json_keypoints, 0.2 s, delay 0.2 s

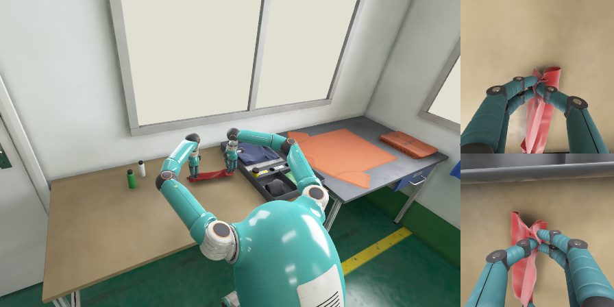R 600 -103 860, 1 1 -100, -100 -1 -1, 0, tips 0 -6 142, 12 7 144, -12 7 144. L 637 110 856, 2 0 -100, 100 -9 2, 0, tips 0 6 143, 12 -8 144, -12 -8 145. Base. Camera -362 509 1727, 70 -45 -55, -49 -87 8
{"right": {"points": [598.8, -104.3, 980.4, 609.9, -102.9, 860.5, 589.9, -103.1, 860.3], "thumb": [0.0, -5.8, 142.1], "index": [11.5, 7.2, 144.2], "middle": [-11.5, 6.6, 143.9]}, "left": {"points": [634.7, 110.4, 976.2, 646.7, 109.0, 856.4, 626.8, 110.8, 856.1], "thumb": [0.0, 5.7, 142.6], "index": [11.5, -7.8, 144.3], "middle": [-11.5, -8.3, 145.0]}, "base": [0.0, 0.0, 0.000]}

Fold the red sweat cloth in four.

{"right": {"points": [606.5, -94.9, 1010.6, 624.6, -93.4, 891.6, 604.6, -93.7, 890.2], "thumb": [0.0, 9.8, 133.4], "index": [11.5, -5.5, 138.2], "middle": [-11.5, -6.0, 138.0]}, "left": {"points": [630.6, 118.9, 1006.5, 649.2, 117.9, 887.5, 629.2, 119.1, 886.1], "thumb": [0.0, -11.3, 132.6], "index": [11.5, 4.8, 138.4], "middle": [-11.5, 6.1, 138.3]}, "base": [0.0, 0.2, 0.000]}
